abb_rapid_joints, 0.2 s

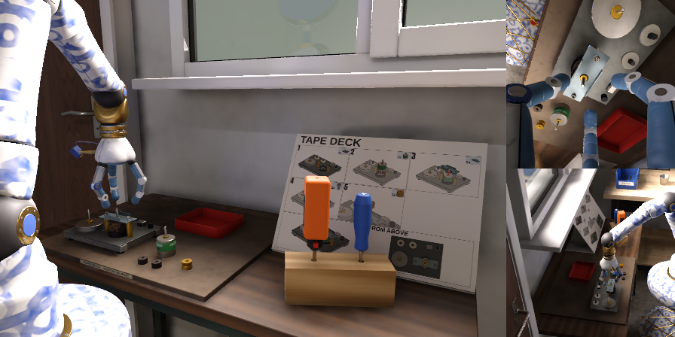R joints -51 18 0 106 0 56 27, 330 331 123, 0 0 -100, 92 39 0, 58, tips 0 -37 147, 32 18 146, -32 18 147. Torso joints 373. Base. Camera 45 -561 377, 60 77 -20, 79 -62 -1
MoveAbsJ [-51.1,17.7,-0.5,106.0,0.2,56.2,27.4], vmax, fine, tool0;
g_MoveTo 57.6;
Set_thumb [0.0,-36.8,146.5];
Set_index [31.8,18.1,146.2];
Set_middle [-32.0,18.3,146.8];
Set_torso [373.3];
Set_base [0.0,0.0,0.0];

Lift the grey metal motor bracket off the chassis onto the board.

MoveAbsJ [-50.8,18.6,-0.5,107.1,0.2,54.2,27.1], vmax, fine, tool0;
g_MoveTo 57.9;
Set_thumb [0.0,-37.1,146.6];
Set_index [32.1,18.2,146.2];
Set_middle [-32.3,18.1,146.1];
